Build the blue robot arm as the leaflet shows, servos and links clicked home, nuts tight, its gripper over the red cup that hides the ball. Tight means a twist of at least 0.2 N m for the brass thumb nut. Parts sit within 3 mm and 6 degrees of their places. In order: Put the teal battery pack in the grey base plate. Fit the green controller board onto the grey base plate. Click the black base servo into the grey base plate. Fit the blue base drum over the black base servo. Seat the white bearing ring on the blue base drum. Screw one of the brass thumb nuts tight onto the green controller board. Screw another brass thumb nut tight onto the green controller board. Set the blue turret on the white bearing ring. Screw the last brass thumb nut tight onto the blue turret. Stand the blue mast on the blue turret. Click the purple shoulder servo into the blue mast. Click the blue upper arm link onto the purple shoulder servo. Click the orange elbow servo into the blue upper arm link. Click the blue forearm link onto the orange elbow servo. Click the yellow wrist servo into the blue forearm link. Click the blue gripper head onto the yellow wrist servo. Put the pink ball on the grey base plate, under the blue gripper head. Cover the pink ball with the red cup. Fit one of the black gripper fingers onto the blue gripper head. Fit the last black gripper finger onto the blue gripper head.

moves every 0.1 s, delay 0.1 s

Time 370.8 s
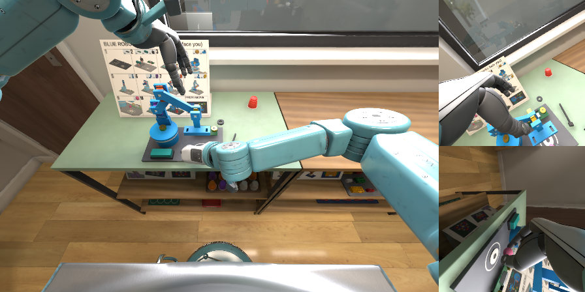C554 R482607323501571571400500501008t515530624i516562625m507544565e577560298 L478549337525597501502500400075t515498624i524408626m506409626e401531292

R501507513
R500503506
R500501502
hold
hold
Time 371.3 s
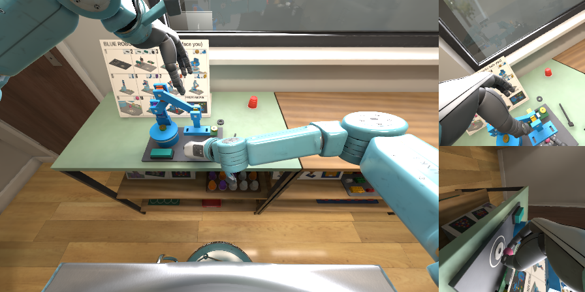C554 R482610328500571571400500500008t515530624i516562625m507544565e577560298 L478549337525597501502500400075t515498624i524408626m506409626e401531292

R500501500
R500502501500499500500
R500503501
R500503500
R500504499
R500504500
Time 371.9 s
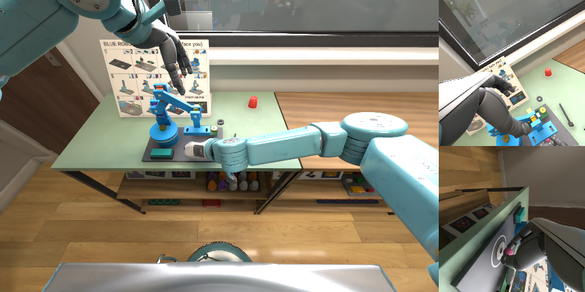C554 R482611328500571571400500499008t515530624i516562625m507544565e577561298 L478549337525597501502500400075t515498624i524408626m506409626e401531292

R500504500
R500503500
hold
hold
hold
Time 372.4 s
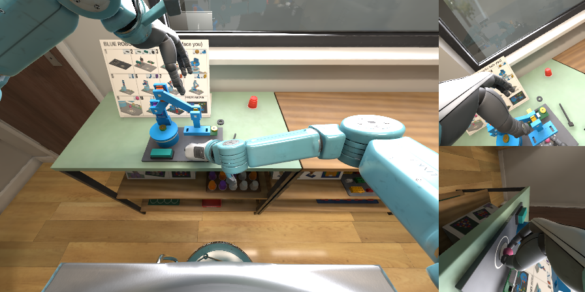C554 R482612328500571571400500499008t515530624i516562625m507544565e577562298 L478549337525597501502500400075t515498624i524408626m506409626e401531292

Rt501503499i500497499
Rt500499500i500499500 L500499500
Ri500501500 L500498500
Rt500499500i500502500 L500497500
R500500499t500498500i500503500 L500497500
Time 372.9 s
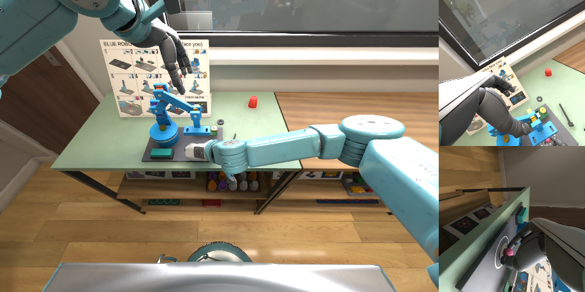C554 R482612328500571571400500499010t515528624i515564626m507544565e577562298 L478548337525597501502500400075t515498624i524408626m506409626e401531292

R500498498t500497500i500503500 L500497500
R500491492t500492500i500508500m500500502 L500496500
R500481486t500488500i500513500 L500496500
R503468483t500484500i500516500m500500506e503482505 L500496500
R506457483501500501500t500483500i500516500m500500506e506474506 L500496500
